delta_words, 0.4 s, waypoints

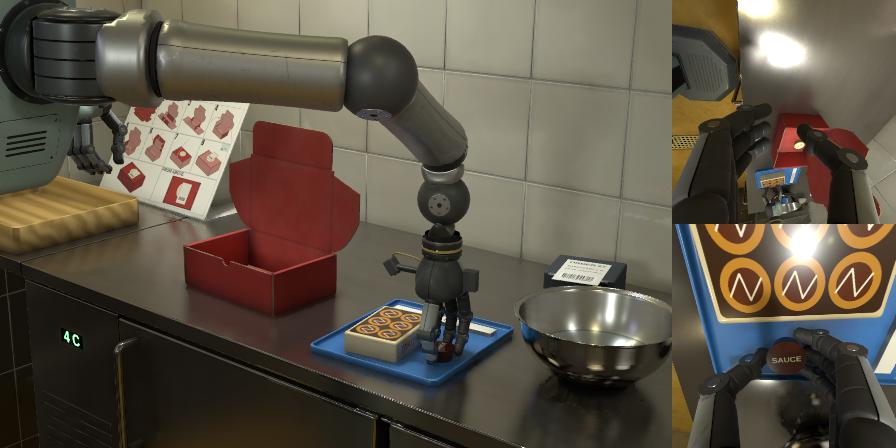R 158 609 1431, 0 100 0, 48 0 88, 37, tips 0 -26 145, 23 20 145, 0 29 147, -23 21 146. L -419 408 1824, 28 96 4, 57 -20 80, 29, tips 0 24 145, 23 -22 147, 0 -23 146, -23 -23 146. Base. Camera 632, 0 28 96, 100 0 0

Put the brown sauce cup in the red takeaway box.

R left 8 up 57 away 7 ccw 7 close 15t500509498i500500500m500487498r500499499 L tipaway 0 open 1t500500500i500500500m500500500r500500500 B500500500
